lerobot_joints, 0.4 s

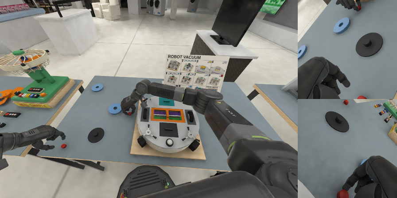R joints 70 21 -81 81 92 -57 -39, 469 33 837, 0 0 -100, -1 100 0, 8, tips 15 29 124, 16 60 126, 6 44 74, -10 40 66, -21 39 59. L joints 83 98 -100 118 103 -40 -36, 336 381 881, 0 0 -100, -71 70 0, 20, tips 15 -23 124, 15 -72 126, 6 -43 74, -10 -40 66, -21 -39 59. Torso joints 291. Base. Head -11 46. Camera 90 -14 1380, 65 -14 -75, -20 -98 1
{"right_j1.pos": 69.8, "right_j2.pos": 20.8, "right_j3.pos": -80.9, "right_j4.pos": 80.8, "right_j5.pos": 91.6, "right_j6.pos": -56.7, "right_j7.pos": -39.0, "right_grip.pos": 8, "right_thumb_x.pos": 14.8, "right_thumb_y.pos": 29.5, "right_thumb_z.pos": 124.4, "right_index_x.pos": 15.7, "right_index_y.pos": 60.5, "right_index_z.pos": 125.7, "right_middle_x.pos": 6.3, "right_middle_y.pos": 43.8, "right_middle_z.pos": 74.0, "right_ring_x.pos": -9.7, "right_ring_y.pos": 40.2, "right_ring_z.pos": 65.6, "right_little_x.pos": -21.4, "right_little_y.pos": 38.8, "right_little_z.pos": 59.4, "left_j1.pos": 83.3, "left_j2.pos": 97.7, "left_j3.pos": -100.3, "left_j4.pos": 118.1, "left_j5.pos": 103.3, "left_j6.pos": -39.8, "left_j7.pos": -35.7, "left_grip.pos": 21, "left_thumb_x.pos": 15.0, "left_thumb_y.pos": -22.6, "left_thumb_z.pos": 124.2, "left_index_x.pos": 15.0, "left_index_y.pos": -71.7, "left_index_z.pos": 125.6, "left_middle_x.pos": 6.5, "left_middle_y.pos": -43.2, "left_middle_z.pos": 74.4, "left_ring_x.pos": -9.7, "left_ring_y.pos": -40.2, "left_ring_z.pos": 65.9, "left_little_x.pos": -21.0, "left_little_y.pos": -38.9, "left_little_z.pos": 59.3, "t1.pos": 291.4, "forward.pos": 0.0, "left.pos": 0.0, "turn_left.pos": 0.0, "pan.pos": -11.5, "tilt.pos": 45.9}

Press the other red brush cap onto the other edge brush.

{"right_j1.pos": 71.6, "right_j2.pos": 21.8, "right_j3.pos": -79.9, "right_j4.pos": 83.1, "right_j5.pos": 92.1, "right_j6.pos": -58.6, "right_j7.pos": -37.0, "right_grip.pos": 0, "right_thumb_x.pos": 18.0, "right_thumb_y.pos": 58.6, "right_thumb_z.pos": 112.9, "right_index_x.pos": 20.7, "right_index_y.pos": 33.2, "right_index_z.pos": 113.0, "right_middle_x.pos": 6.4, "right_middle_y.pos": 43.9, "right_middle_z.pos": 68.8, "right_ring_x.pos": -9.7, "right_ring_y.pos": 40.1, "right_ring_z.pos": 60.3, "right_little_x.pos": -19.9, "right_little_y.pos": 38.9, "right_little_z.pos": 54.1, "left_j1.pos": 83.3, "left_j2.pos": 97.7, "left_j3.pos": -100.3, "left_j4.pos": 118.1, "left_j5.pos": 103.2, "left_j6.pos": -39.8, "left_j7.pos": -35.7, "left_grip.pos": 21, "left_thumb_x.pos": 15.2, "left_thumb_y.pos": -22.8, "left_thumb_z.pos": 124.3, "left_index_x.pos": 15.0, "left_index_y.pos": -71.4, "left_index_z.pos": 125.5, "left_middle_x.pos": 6.5, "left_middle_y.pos": -43.3, "left_middle_z.pos": 74.7, "left_ring_x.pos": -9.8, "left_ring_y.pos": -40.2, "left_ring_z.pos": 65.4, "left_little_x.pos": -20.9, "left_little_y.pos": -39.5, "left_little_z.pos": 58.6, "t1.pos": 291.4, "forward.pos": 0.0, "left.pos": 0.0, "turn_left.pos": 0.0, "pan.pos": -11.5, "tilt.pos": 45.8}
